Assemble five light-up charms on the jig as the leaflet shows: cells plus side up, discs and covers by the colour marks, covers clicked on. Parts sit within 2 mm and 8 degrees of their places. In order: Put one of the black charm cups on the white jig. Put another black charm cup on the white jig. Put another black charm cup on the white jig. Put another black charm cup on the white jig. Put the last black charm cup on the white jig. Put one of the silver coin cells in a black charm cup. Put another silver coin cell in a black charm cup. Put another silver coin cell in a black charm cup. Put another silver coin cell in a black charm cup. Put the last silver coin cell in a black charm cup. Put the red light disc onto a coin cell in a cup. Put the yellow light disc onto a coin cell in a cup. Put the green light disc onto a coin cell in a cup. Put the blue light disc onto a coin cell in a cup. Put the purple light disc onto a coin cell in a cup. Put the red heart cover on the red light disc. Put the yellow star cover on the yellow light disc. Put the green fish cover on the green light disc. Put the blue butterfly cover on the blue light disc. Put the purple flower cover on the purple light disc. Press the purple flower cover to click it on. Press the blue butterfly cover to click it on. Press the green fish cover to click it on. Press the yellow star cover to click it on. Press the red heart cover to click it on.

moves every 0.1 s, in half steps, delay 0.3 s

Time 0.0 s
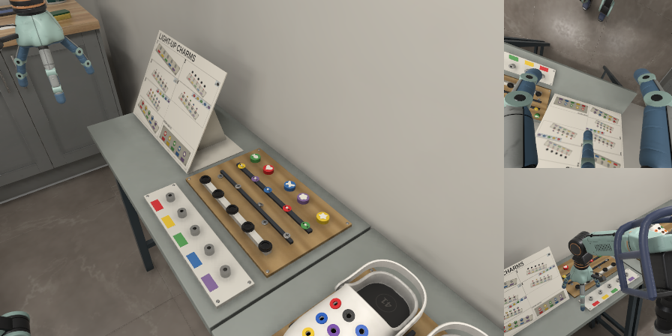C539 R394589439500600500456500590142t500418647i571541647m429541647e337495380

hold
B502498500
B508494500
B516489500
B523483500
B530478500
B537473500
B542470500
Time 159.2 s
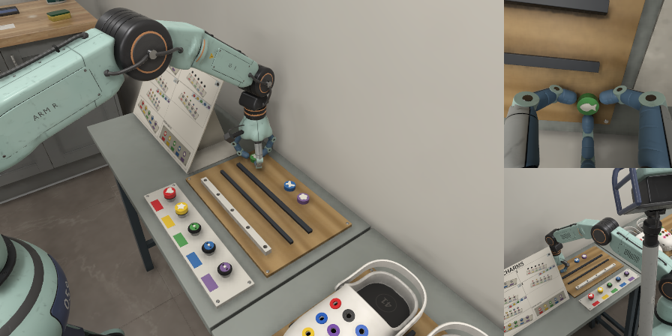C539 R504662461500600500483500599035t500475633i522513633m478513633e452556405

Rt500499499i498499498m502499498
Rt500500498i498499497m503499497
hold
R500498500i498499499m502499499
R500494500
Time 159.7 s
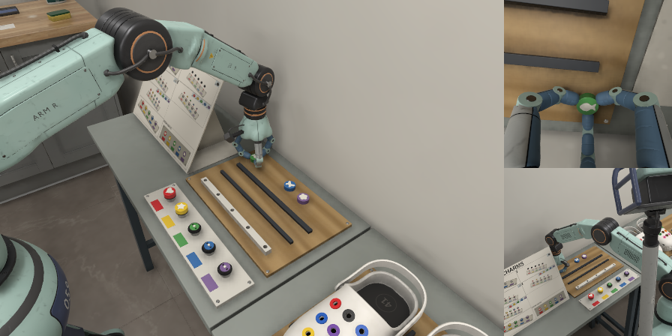C539 R504662461500600500483500599028t500477633i519511633m481510633e452556405

R500484500
R500472500
R498462496
R495458489
R487464471
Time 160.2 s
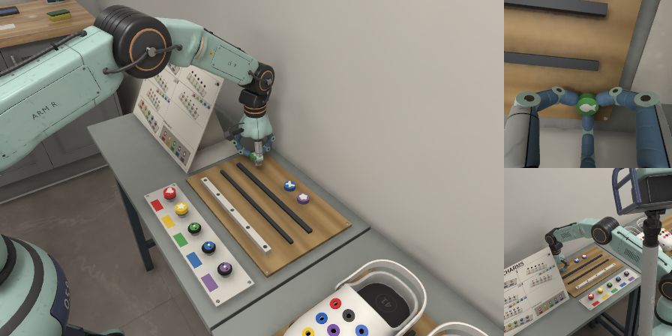C539 R504660461500600500483500599028t500477632i519510632m482510633e452555405

R475478445500502500500m502498499
R461490422
R453496405500502500500
R449498399
R448498395498502502500
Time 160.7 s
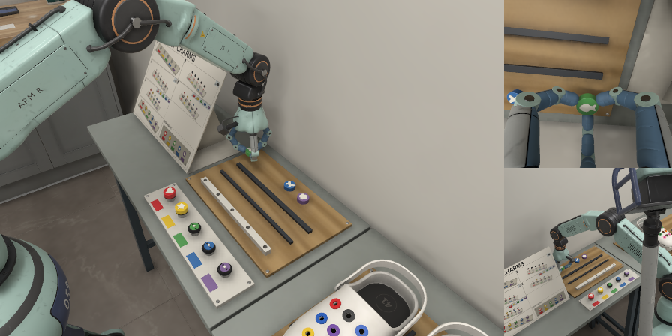C539 R500652452500600501484499599028t500477632i519510632m481510633e450542400

R448500393498504502500t500501500
R448500393
R448500395
R446502394498502502500
R449504401
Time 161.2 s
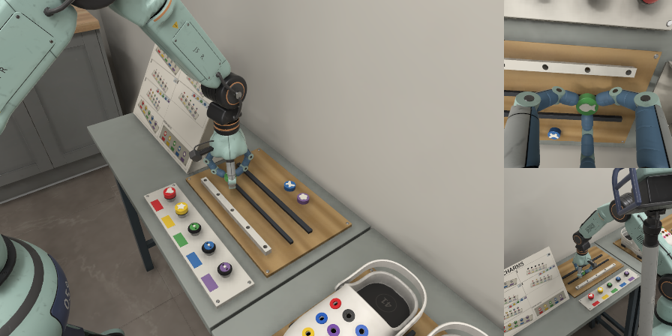C539 R486651424501600501486499599028t500477632i519510632m481510633e445522387

R456504412498502500500
R468502433500502500500
R481500462
R494500483
Ri499498499
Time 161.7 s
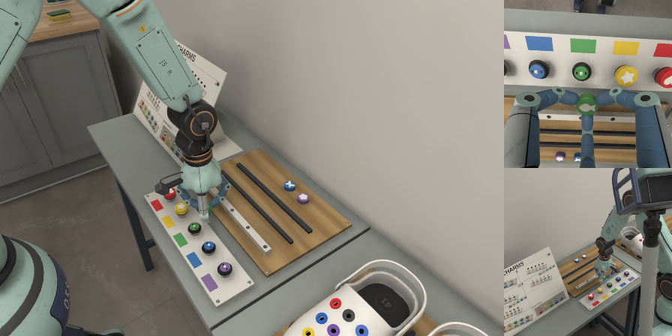C539 R474651398501600501488499599028t500477632i519510632m481510633e441511375

hold
hold
R492504497
R485508493
R481514490
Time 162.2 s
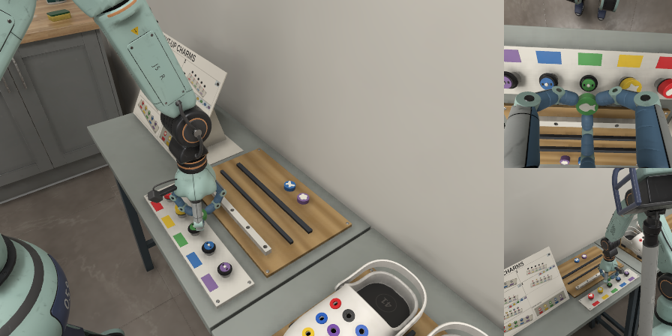C539 R472651394501600501488499599028t500476632i519509632m481510633e441510373

R483522490
R490524495
R496522498
R500514500
R500508500
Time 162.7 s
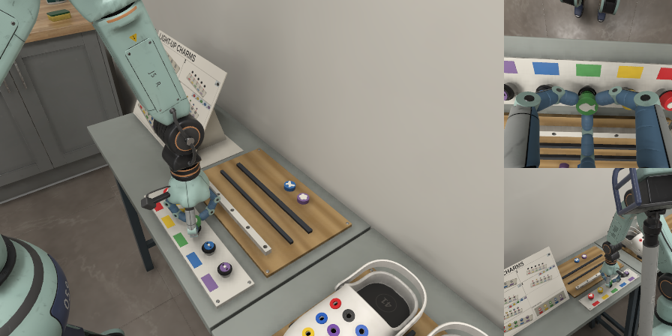C539 R469655392500600501488499599028t500476632i519509632m481510633e441511373

hold
hold
hold
Rt500501500i499500500m501499500
Rt500501500i499500500m501500500
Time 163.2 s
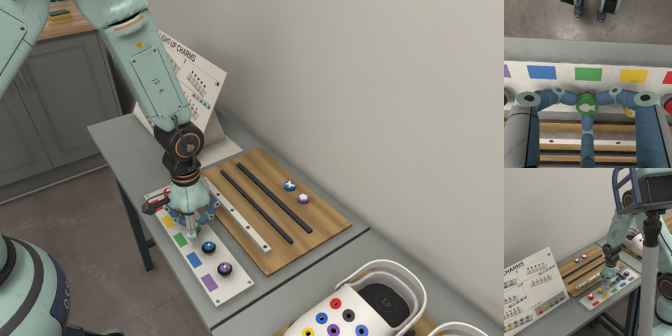C539 R468658392500600501488499599028t500476632i519509632m481510633e443513375

R500498500t500498500i501501500m499501500
R500496500
R500490500
R500482500t500501500i501500500
R502476498i501501500m498501500
R507474493
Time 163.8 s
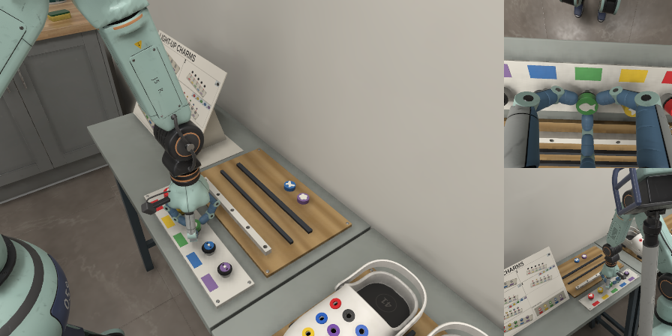C539 R468657392500600501488499599030t500475633i520510632m481510633e443513375

R516478481m499501500
R529488465i500501500
R541496454500498500500
R545500450
R536502459498498500500
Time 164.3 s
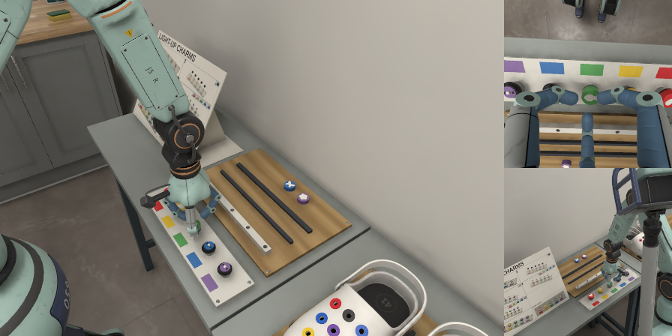C539 R471651389501600501488499599032t500476633i521511632m479511633e441509370

R520502476
R509502489
R504500496500500500500
hold
R500500500
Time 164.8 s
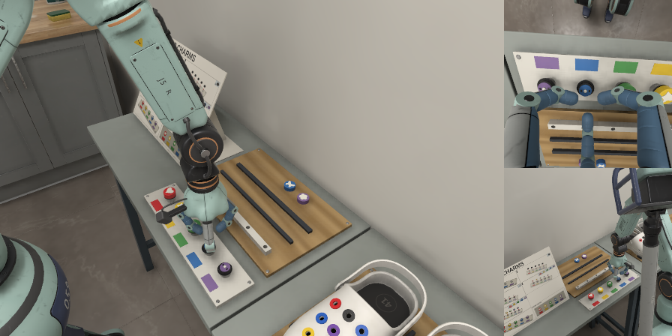C539 R480651379500600500487500599032t500476633i521512632m479511633e445510365

hold
R502500502t500496500i503502500m497503500
R507500507
R520500522i503502500m497502500
R538502542
R555502559500502500500
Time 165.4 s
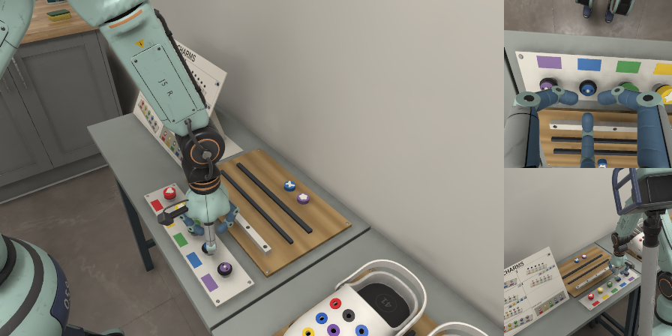C539 R480651379500600500487500599033t500475633i521512632m479512633e445510365

R568502573
R575502577500502500500
R577504582
R575504581500502498500
R575502579502504498500
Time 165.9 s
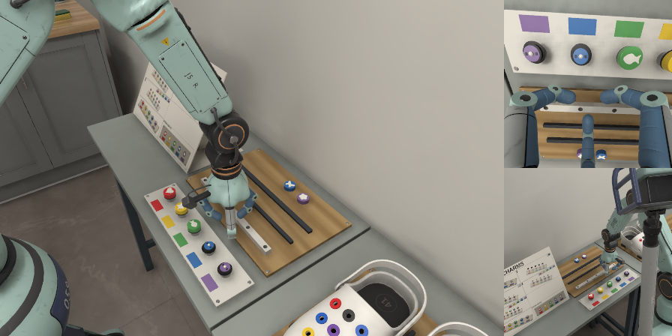C539 R491652392500600500488500599040t500472633i524514633m476514633e449516371

R573502577
R575502577500502498500
R571502575500502498500
R562502568
R548502549502502498500
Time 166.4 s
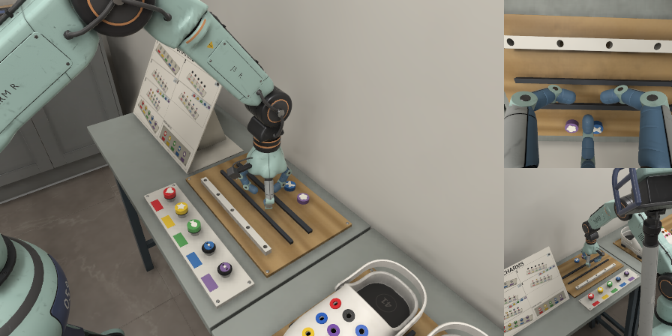C539 R512653414500600500490500600040t500472633i524514633m476514633e457531381

R527500529
R513500513
hold
R500500500
hold
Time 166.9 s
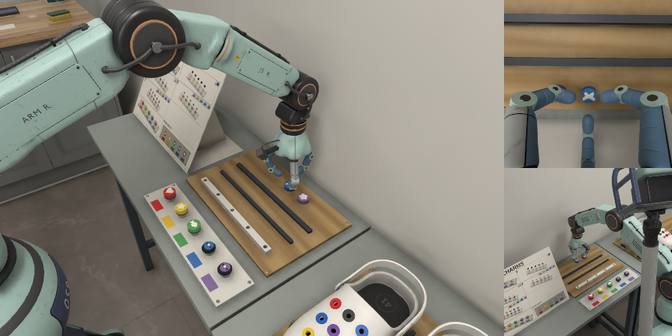C539 R526653429500600500492500600040t500472633i524514633m476514633e462548388

hold
R500504500
R500512500
R500522500
R500530500
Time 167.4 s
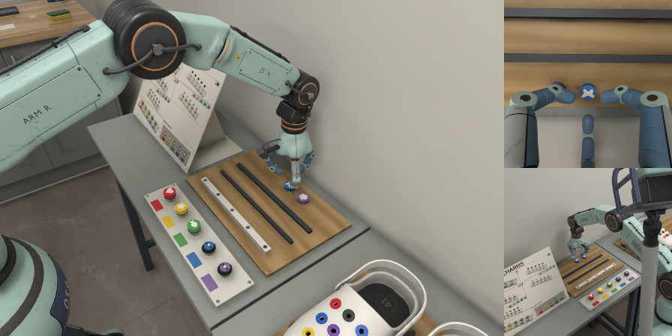C539 R526653430500600500492500600040t500472633i524514633m476514633e462548388

R500532500
R500530500
R500520500
R500510502
hold
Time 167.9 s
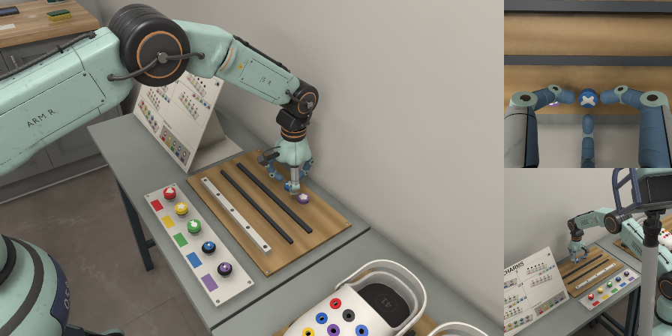C539 R526659430500600500492500600040t500472633i524514633m476514633e463551389

hold
hold
Rt500507500i496498500m505497500
hold
Ri496498500m505497500
Rt500503500i496498500m505497500
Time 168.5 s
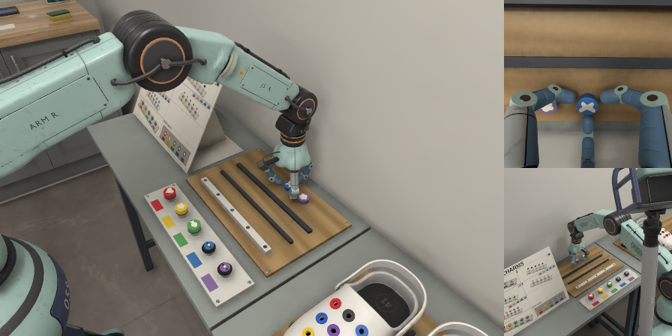C539 R526662430500600500492500600040t500472633i524514633m476514633e464553389

Ri496498500m505497500
Rt500498499i499499499m502499498
Rt500499498i497499498m503498497
hold
R500498500i498499499m502499499
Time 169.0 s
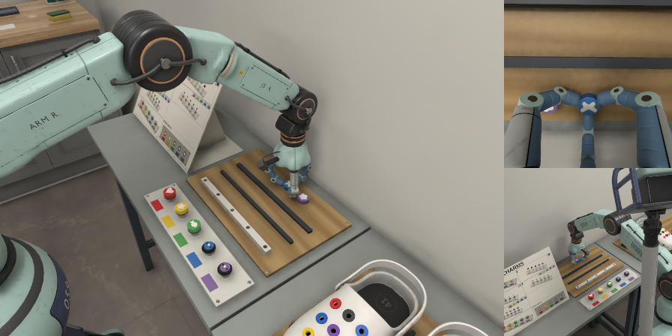C539 R526662430500600500492500600028t500478633i520511633m482511634e464553389

R500494500t500501500
R500484500m501500499
R500470500
R498460496
R495458491m502499499
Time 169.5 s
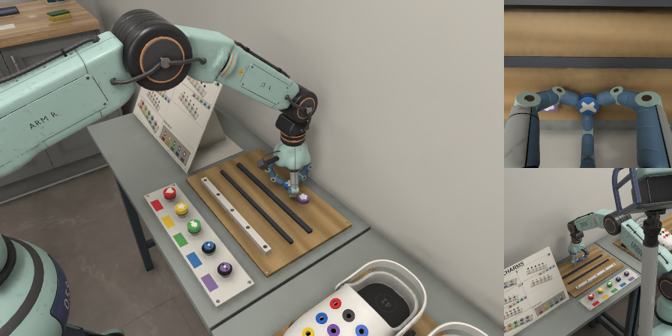C539 R526661430500600500492500600028t500477632i520511632m482510632e464553389

R482466478
R462478460i498499499
R445490443500498502500
R436496430
R431498423500498500500
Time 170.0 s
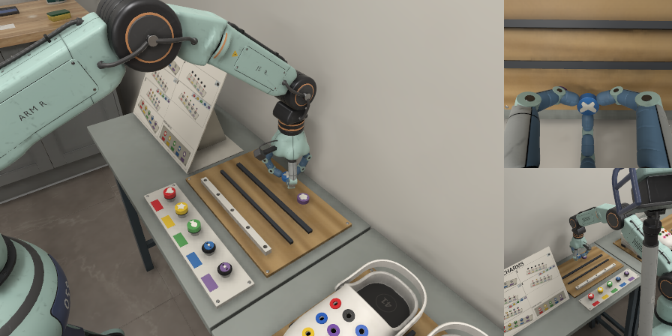C539 R523652426501600501492500600028t500477632i520511632m481510632e461544387

R429500423m501499500
R427500423498498502500
R427500421498498502500
R427500421
R429502423500498502500m502499499
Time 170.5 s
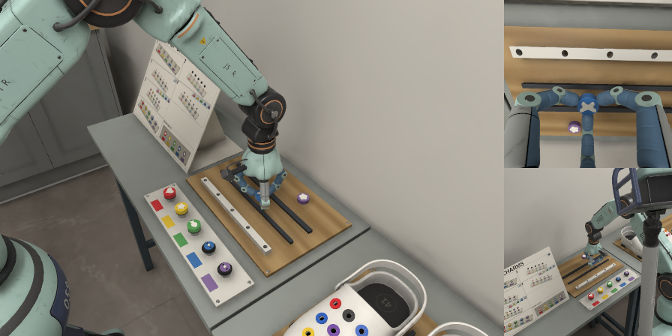C539 R504651405501600501490499599028t500477632i520511632m481510633e453522376

R432502429
R442504436498498502500
R454502452
R475502472
R489500489
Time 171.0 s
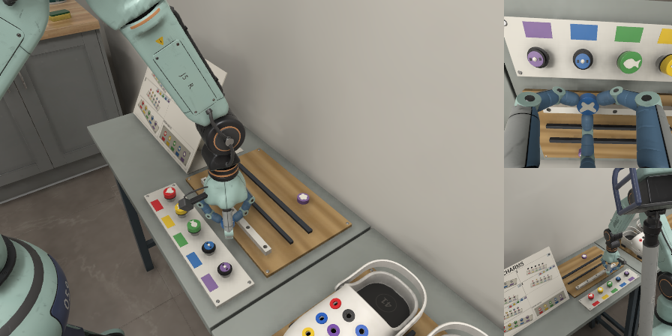C539 R485651384501600501488499599028t500477632i520511632m481510633e446512367

R496500496
R500500500500500500500
hold
hold
hold
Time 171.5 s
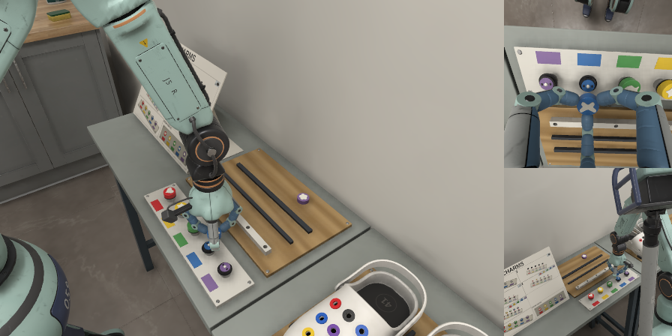C539 R482651380500600500488500599028t500477632i520511632m481510633e445510365

R494504495
R487508491
R483514488
R483520488
R491524493
R496522498
R500514500
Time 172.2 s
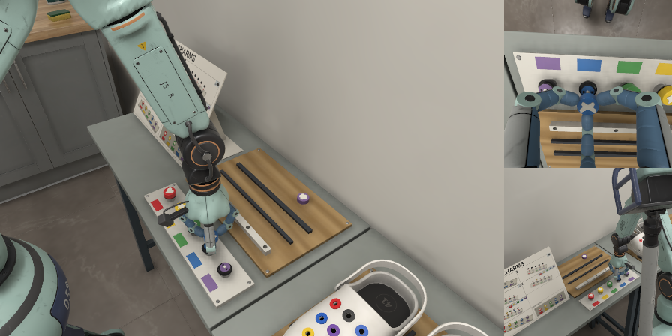C539 R479654379500600500488500599028t500477632i520511632m481510633e446511365

R500508500
hold
hold
hold
Ri499499500m501499500
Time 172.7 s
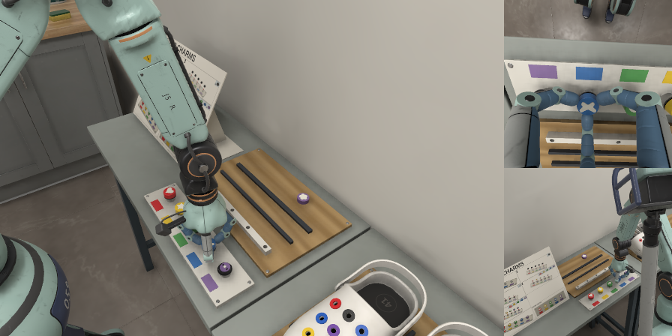C539 R478658378500600500488500599028t500477632i520511632m481510633e448514366

Rt500501500i499500500m501500500
Rt500498500i502501500m498501500
Rt500495500i504502500m496502500
Rt500495500i504502500m496502500
Rm496503500
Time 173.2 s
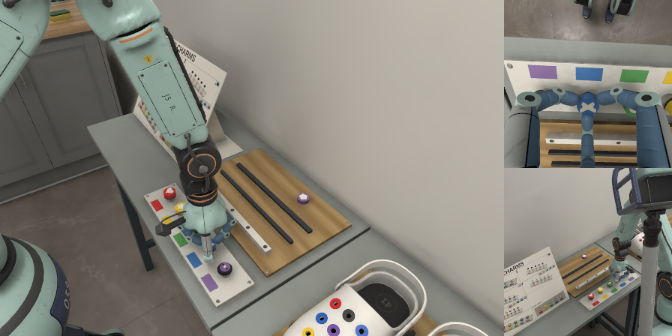C539 R478658378500600500488500599028t500477632i520511633m481510633e449514366

Ri501501500
hold
Ri500501500
R500496500
R500490500
R500480500
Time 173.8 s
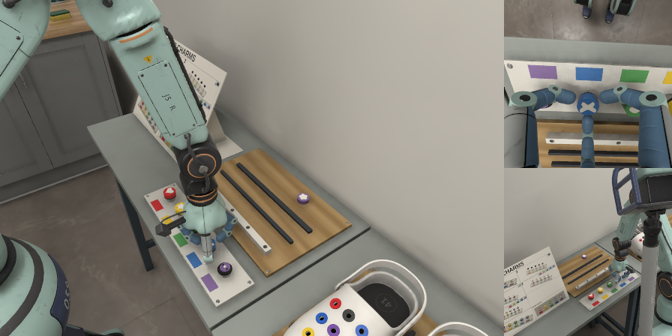C539 R478658378500600500488500599039t500472632i524513633m476513633e449514366

R502474502
R508472505
R525480516t500500501
R547488533500498500500
R568494547
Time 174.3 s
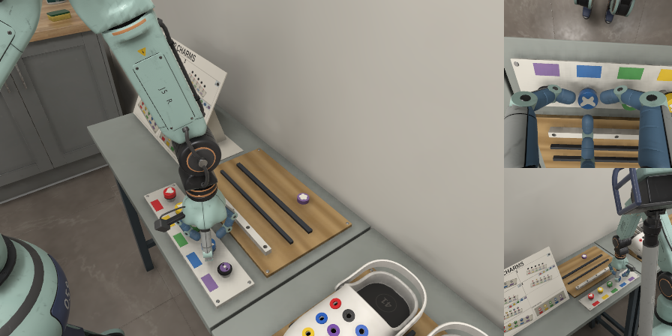C539 R478654378500600500488500599040t500472632i524514633m476514633e446511365

R581498556500498500500
R589500563
R589502563500498500500
R589502563
R589502563502498498500
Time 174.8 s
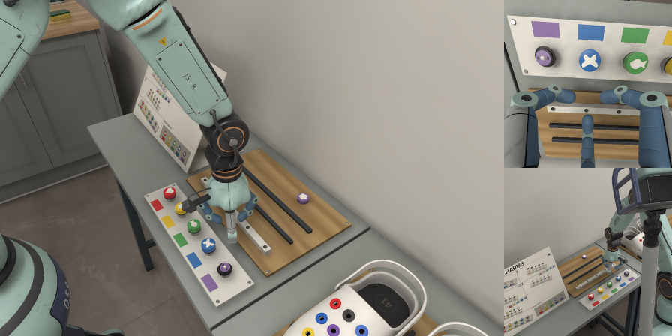C539 R492651388500600500487500599040t500472633i524514633m476514633e449515368

R591502563
R589506561500498498500
R585508558500496498500
R575508553
R555506539
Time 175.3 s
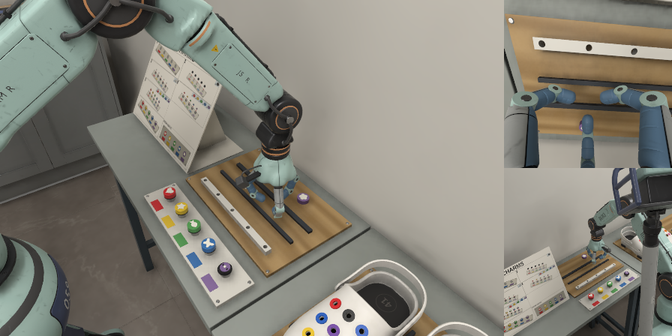C539 R516651405499600500485500599040t500472633i524514633m476514633e459530376

R534504523
R515502509
hold
hold
hold
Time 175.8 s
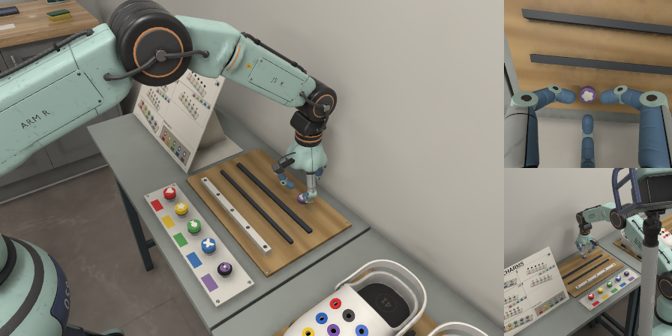C539 R534653418500600500483500599040t500472633i524514633m476514633e466549382

R500504500
R500510500
R500522500
R502530500
R502532500
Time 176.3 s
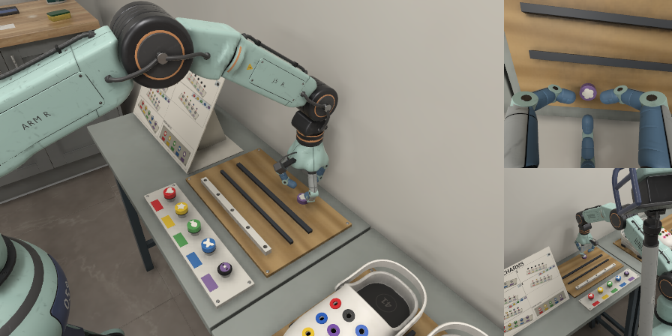C539 R534653418500600500483500599040t500472633i524514633m476514633e466548382

R500530500
R498520500
R498510500
R500504500
hold
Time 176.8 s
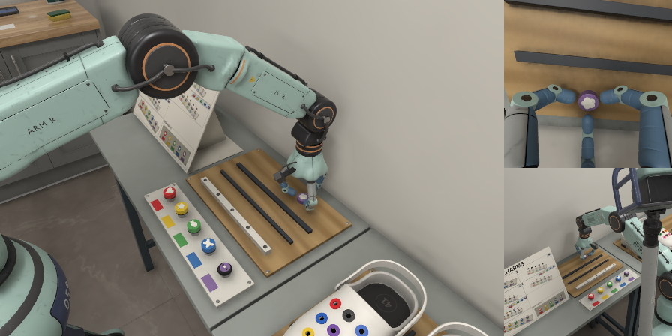C539 R534661418500600500483500599040t500472633i524514633m476514633e468553382

hold
hold
Rt500505500i496498500m505498500
hold
Rt500505500i496497500m505498500
Rt500503500i496497500m505497500
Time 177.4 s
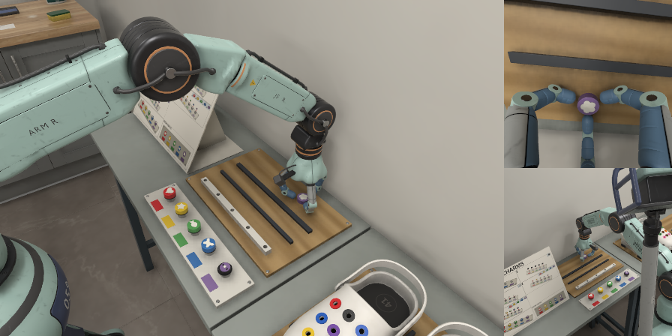C539 R534662418500600500483500599039t500472633i524514633m476514633e468554383

Rt500503500i496497500m504497500
Rt500499499i499500499m501499499
Rt500500498i497499498m502499498
hold
R500498500
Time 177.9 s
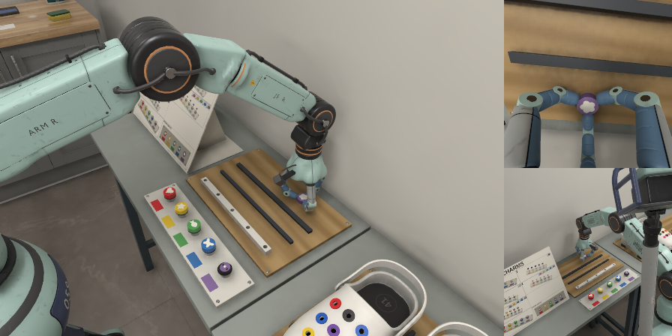C539 R534662418500600500483500599028t500478633i519511633m482511633e468554383

R500494500i498499499
R500484500
R500470500
R496462498t500501500
R493458493
